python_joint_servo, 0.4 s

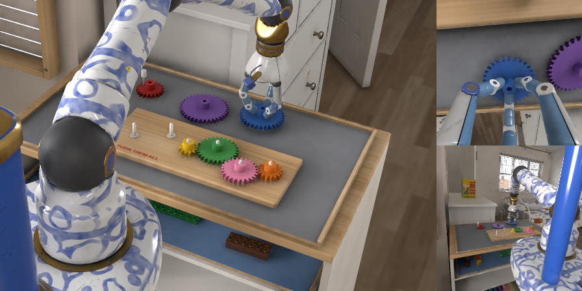R joints -10 60 -35 68 35 62 -84, 653 -88 47, 0 1 -100, 56 83 0, 17, tips 0 -17 146, 14 9 146, -14 8 146. Torso joints 506. Base. Camera -632 -518 963, 74 30 -61, 42 -91 5
arm.servo_j([-0.169, 1.047, -0.614, 1.183, 0.609, 1.082, -1.459])
arm.gripper.move(0.017)
arm.move_thumb(0.000, -0.017, 0.146)
arm.move_index(0.014, 0.009, 0.146)
arm.move_middle(-0.014, 0.008, 0.146)
torso.move(0.506)
base.move(0.000, 0.000, 0.000)

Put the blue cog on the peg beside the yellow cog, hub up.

arm.servo_j([-0.334, 0.843, -0.673, 1.456, 0.582, 1.037, -1.472])
arm.gripper.move(0.002)
arm.move_thumb(0.000, -0.002, 0.138)
arm.move_index(-0.005, -0.003, 0.134)
arm.move_middle(0.005, -0.002, 0.135)
